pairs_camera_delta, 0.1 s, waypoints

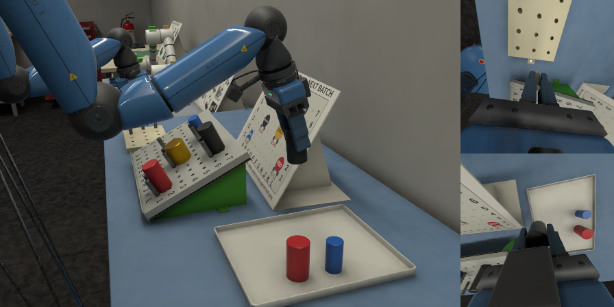R 131 -27 840, 31 86 41, 28 33 -90, 40. L -267 -124 1316, 23 89 40, 93 -32 17, 11. Base. Camera 474, -4 -93 -36

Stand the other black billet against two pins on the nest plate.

R: position x=-63 y=-57 z=+57 rotation rx=+0.8 ry=+0.8 rz=-2.2 grip=-10 | L: position x=+26 y=+19 z=-95 rotation rx=+1.3 ry=+1.9 rz=-5.2 grip=-11 | base forward=+0 left=+0 turn_left=+0.0
